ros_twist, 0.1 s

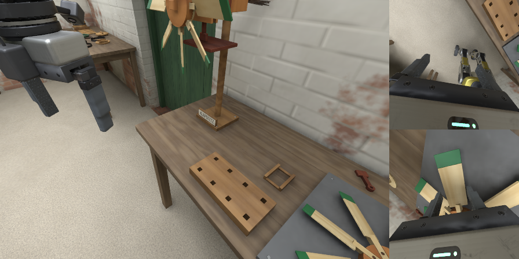R 250 -380 53, 4 -47 -88, -21 86 -46, 58. L 278 293 376, 0 0 -100, 0 -100 0, 110. Base. Camera 121 29 539, 73 26 -63, 34 -94 0

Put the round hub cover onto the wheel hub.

right_twist: {linear: {x: 0.002, y: 0.048, z: 0.104}, angular: {x: 0.00, y: 0.00, z: 0.00}}
right_gripper: {position: 0.058}
left_twist: {linear: {x: 0.000, y: 0.000, z: 0.000}, angular: {x: 0.00, y: 0.00, z: 0.00}}
left_gripper: {position: 0.110}
cmd_vel: {linear: {x: 0.000, y: 0.000}, angular: {z: 0.00}}
